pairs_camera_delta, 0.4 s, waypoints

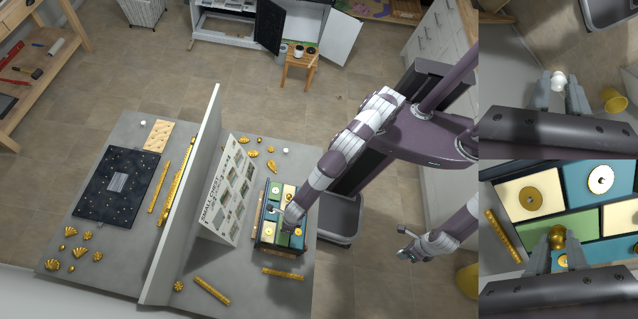R 194 285 1130, -2 50 87, 26 -83 48, 26. L 629 359 1026, -3 49 87, 80 -51 32, 26. Base. Camera 1255, 3 -49 -87

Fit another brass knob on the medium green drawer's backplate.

R: position x=+0 y=+2 z=+4 rotation rx=-1.8 ry=+26.3 rz=+46.2 grip=-26 | L: position x=-1 y=+0 z=+0 rotation rx=-0.1 ry=+0.0 rz=+0.0 grip=-24 | base forward=+0 left=+0 turn_left=+0.0
